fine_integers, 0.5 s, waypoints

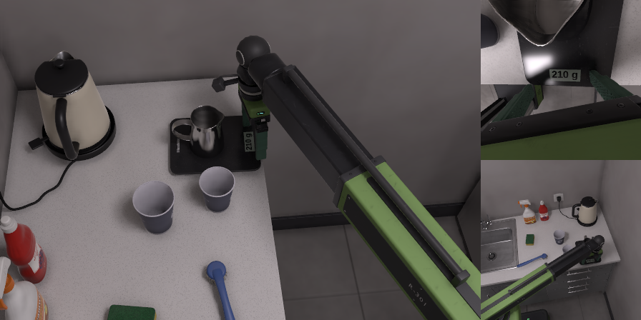R 366 -658 41, -2 16 -99, 16 -97 -16, 110. Camera 506 227 1258, -7 -56 -83, -100 10 1
36584,-65759,4062,-29675,-2422,122,10978

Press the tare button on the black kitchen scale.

36571,-65784,6200,-29643,-2418,134,11000
